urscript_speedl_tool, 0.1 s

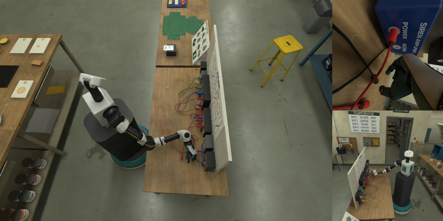R 123 1518 333, -34 66 -67, 89 0 -45, 19, tips 15 23 125, 15 71 125, 6 43 74, -10 40 66, -21 40 59. Base. Camera 1562, -4 88 47, 100 5 0

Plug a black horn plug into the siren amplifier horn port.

speedl(in_tool([0.040, 0.001, 0.045, -0.06, -0.06, 0.01]), a=5)
rq_move(205)
set_thumb([0.000, 0.000, 0.000])
set_index([0.000, 0.000, 0.000])
set_middle([0.000, 0.000, 0.000])
set_ring([0.000, 0.000, 0.000])
set_little([0.000, 0.000, 0.000])
set_base([0.000, 0.000, 0.00])
